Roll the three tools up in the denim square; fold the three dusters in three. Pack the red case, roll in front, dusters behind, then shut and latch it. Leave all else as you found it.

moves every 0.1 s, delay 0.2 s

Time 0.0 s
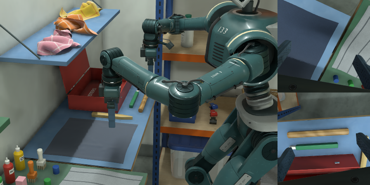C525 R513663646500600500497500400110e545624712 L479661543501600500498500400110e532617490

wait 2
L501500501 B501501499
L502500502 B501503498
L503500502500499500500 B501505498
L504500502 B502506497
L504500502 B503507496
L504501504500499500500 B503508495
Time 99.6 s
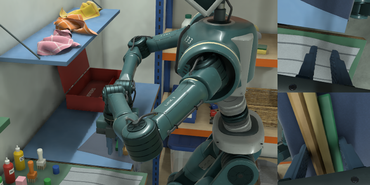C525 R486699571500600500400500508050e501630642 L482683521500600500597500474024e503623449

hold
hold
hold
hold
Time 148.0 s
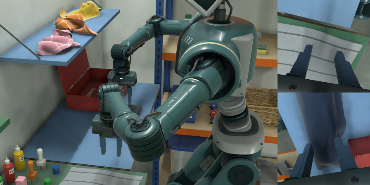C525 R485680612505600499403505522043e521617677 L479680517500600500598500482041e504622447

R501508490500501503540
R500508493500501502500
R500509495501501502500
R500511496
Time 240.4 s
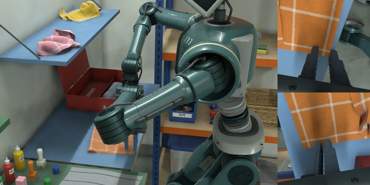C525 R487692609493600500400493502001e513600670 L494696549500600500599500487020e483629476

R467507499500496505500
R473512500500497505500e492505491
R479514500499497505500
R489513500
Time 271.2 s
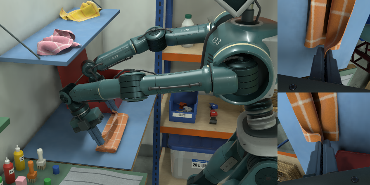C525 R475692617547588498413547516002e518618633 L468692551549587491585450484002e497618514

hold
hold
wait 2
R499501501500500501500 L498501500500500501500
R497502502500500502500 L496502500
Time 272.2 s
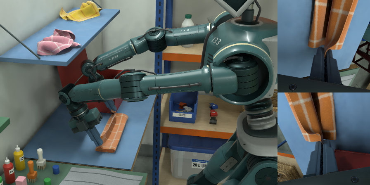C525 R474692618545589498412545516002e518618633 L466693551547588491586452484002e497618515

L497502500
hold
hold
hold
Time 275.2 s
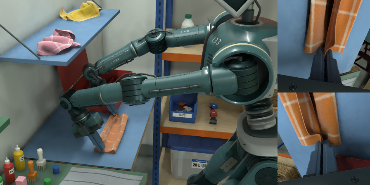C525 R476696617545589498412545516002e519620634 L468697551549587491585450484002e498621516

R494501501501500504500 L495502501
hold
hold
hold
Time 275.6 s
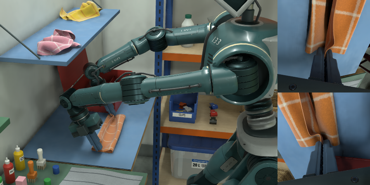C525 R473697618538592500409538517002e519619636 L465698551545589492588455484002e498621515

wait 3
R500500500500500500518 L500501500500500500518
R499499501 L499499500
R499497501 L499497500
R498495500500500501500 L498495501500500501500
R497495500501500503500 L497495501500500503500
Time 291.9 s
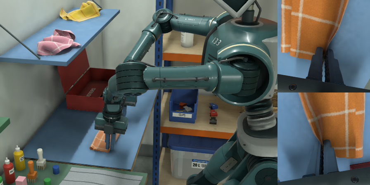C525 R482699610492600501401492515003e527604657 L474699554491600502598509482005e496602493

R497488501501501507500 L498488500501500507500e501495494
R497487501501501507500 L497487501502500507500e502495490
R498487501502502507500 L498487501502500507500e502495490
R499486500502502507500 L498486501502500507500e502493491
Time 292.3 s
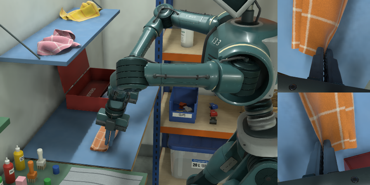C525 R481694610482598503403481517003e528600659 L473694554481598503597519482004e496599492

R499486500503501507500 L499486500503501507500
R500487501504500507500 L500487500503501506500
R500486500503500506500 L500486500503501506500
R500486500503501506500 L500486500503501506500
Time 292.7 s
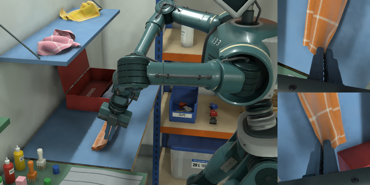C525 R480688610471596507406470518003e530596660 L473688555471595507594530482004e497596488

R500486500504501506500 L500486500504501506500
R501486500504501506500 L500486500504501506500
R501486499503501506500 L501486500503501506500
R502486500503501506500e500490496 L502486500503501506500
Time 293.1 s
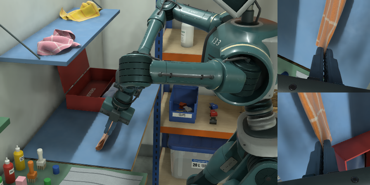C525 R480682610462592512410461517003e530592660 L472682555462592513590539483004e499593484

R503487500504501505500 L503487500504501505500
R503487500504502505500 L503487499504501505500
R503487499504502505500 L504487499503501505500e504494491
R504487499504501505500 L504487499503501504500e504495493
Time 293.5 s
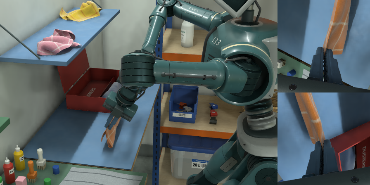C525 R482676610455588517414452516003e531588659 L473676555455587518586548484004e500591479

R504488499503501504500 L504489499503502504500e504496491
R503493500502501502500 L503493500502501503500
L501498500501500501500
hold
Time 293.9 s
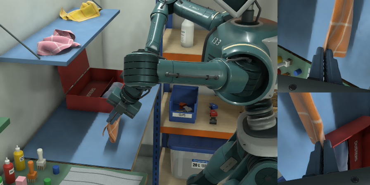C525 R483670609450583523417446515003e530585657 L475670554450583523583554484004e502589475

hold
hold
hold
R500501499
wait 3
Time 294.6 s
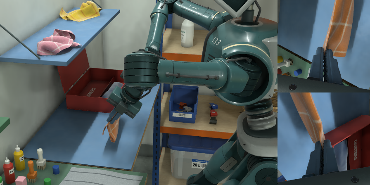C525 R483670609450583523417446515003e530584657 L475670554449583523582555485004e502589475

hold
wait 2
R496493501501500502500 L496493501501500502500
R492486501502501504500 L492487501502501504500
R491484501502501505500 L491484501502501505500
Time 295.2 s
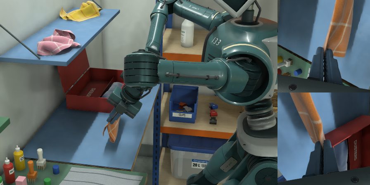C525 R483670609449583523418446515003e530584657 L475670554449583524582555485004e502589475

R491485502502501505500 L491484502502501505500
R491484502502501506500 L491484502502501505500
R491485502502501505500 L491485502502501505500
R494491501502501503500 L494491501
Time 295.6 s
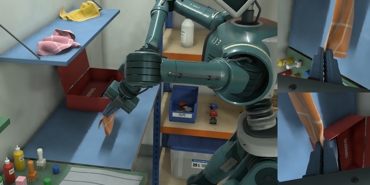C525 R479663610444578526422439515003e531582656 L471663555444578527578561486004e504587473

R498497500501500501500 L498497500501500501500
hold
hold
hold
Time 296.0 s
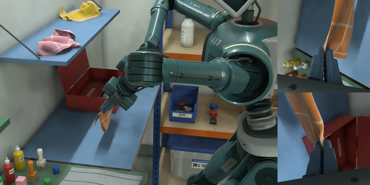C525 R477660610441576528425436514003e531580656 L469660555441575529575564486004e504587471

hold
Le499514496
Le499527491
Le500532490
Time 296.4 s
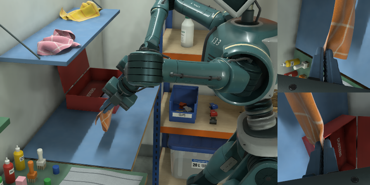C525 R477660610441576528425436514003e531580656 L469660555441575529575564486004e504587471

L500500500e501532491
Le501532493
Le502530495
Re501499499 Le503530496
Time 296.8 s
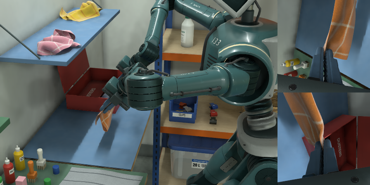C525 R477660610441576528425436514003e531580656 L469660555441576529576564486004e504599467

Le504532497
Le505529498
hold
Le501508501
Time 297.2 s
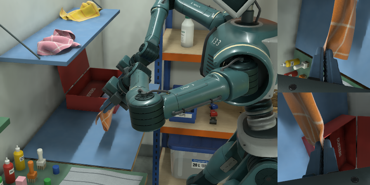C525 R477660610441576528425436514003e531579655 L469660555441576529576564486004e506613465

hold
hold
hold
hold
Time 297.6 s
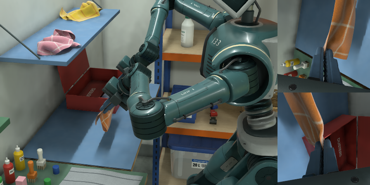C525 R477660610441576528425436514003e531580655 L469660555441576529575564486004e507618465

B501500499
B509499491
B523497475
B537494458
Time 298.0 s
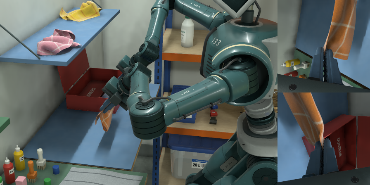C525 R477659611441576528425436514003e531580655 L469660556441575529575564486004e506618465

L497502502 B547492447
B551491443
B546492448
B534494460
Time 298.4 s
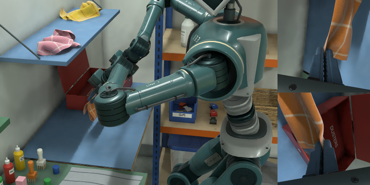C525 R468660636446576537428436526003e528580672 L451660583446575538572564474004e474618487

B519496477
hold
hold
R501499499
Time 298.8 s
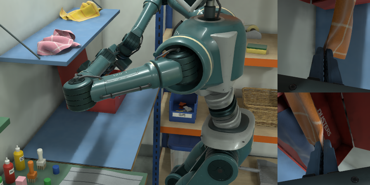C525 R465660650449576541430436532003e528580680 L444660599450576542570564468004e459618501

hold
hold
hold
hold
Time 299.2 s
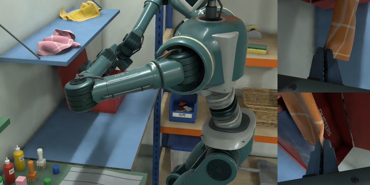C525 R465660649449576541430436531003e528580680 L444660598449575542570564469004e460618500

hold
hold
hold
hold
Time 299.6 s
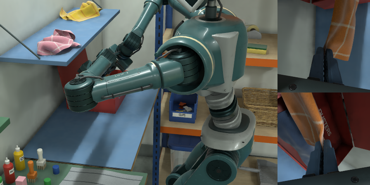C525 R465660649449576541430436531003e528580680 L444660598449575542570564469004e460618501

hold
hold
hold
hold
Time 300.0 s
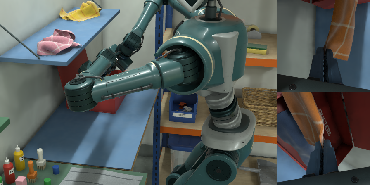C525 R465660649449576541430436531003e528580680 L444660598449575542570564469004e460618501

R496500510500498500500 L499500509500498500500
R493500521500497500500 L499500519500497500500
R492501526500497500500 L499500523500496500500
R492501524500496500500e515508515 L499500522500496500500
R491500522500496500500e516512517 L499500521500496501500
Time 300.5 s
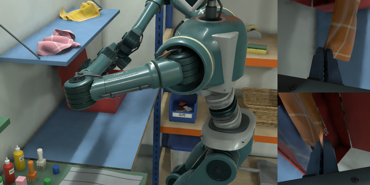C525 R463660655448576540429436529003e531580683 L444660603448576540571564471004e458619506

R492500522500496500500e515510514 L499500520500496501500
R493501522500496501500 L499500520500496500500
R493501521500496501500e513510511 L498500520500496500500
R493501522500496500500e514513512 L499500520500496500500
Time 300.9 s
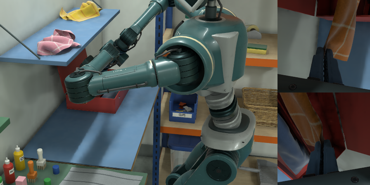C525 R459660666445575536427436524003e539584690 L443660613445575536573564476004e457620520

R493501521500496500500e512509509 L500501520500497500500
R493502520500497499500 L500501520500498500500
R494503520500498498500 L499500519500498500500
R495505520499498497500 L499500519501498500500
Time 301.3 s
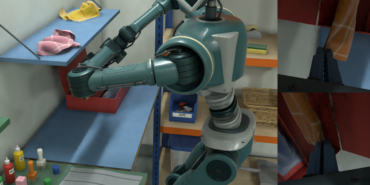C525 R456661674444576533426436520003e543588694 L443660621444576534574564479004e457620528

R495507520499498497500 L500501519501498501500
R494508519499498497500e502508503 L500502519500498501500
R494509518499498496500e502514504 L500502518500498500500
R495511518499498496500e500510502 L500502518
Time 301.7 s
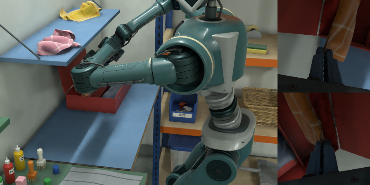C525 R454663683446578531423440519003e545589695 L443661630442575532574565482004e458621537

R496512518499499497500e499508501 L500501518500498500500
R496512518500498497500e498506500 L500501518500498500500
R496513518500498497500 L501502518500498500500
R495514517499498497500 L501503517
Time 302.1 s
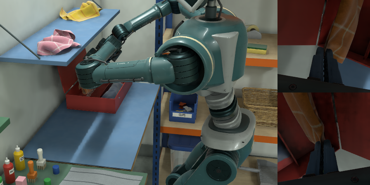C525 R451669692450582528418445517003e545594696 L442662639442576530575564484004e461621548

R496513515499498497500 L500502516500499500500
R498508509 L500501510
hold
hold
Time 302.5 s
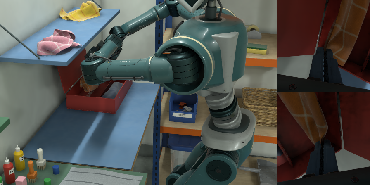C525 R450674699453584526416448515003e543597696 L443663645441576528576564485004e464621554

R500499500
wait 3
L501501500
hold
hold
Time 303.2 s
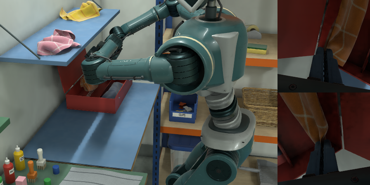C525 R450674699453584526416448515003e543597696 L443663645441576529575564486004e464621555

hold
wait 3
R497500501 L494505501501499501500
R495500503500500501500 L489511502
R493501503500500502500 L487513502500500501500
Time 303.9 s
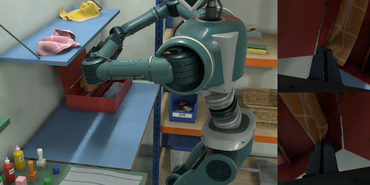C525 R450674699453584526416448515003e543597696 L443663645441575529575564486004e464621555

R493501503 L488512503
R493501503501500502500 L489512503500500501500
R493502503 L490513502500500502500
R493503502500500502500 L490512502
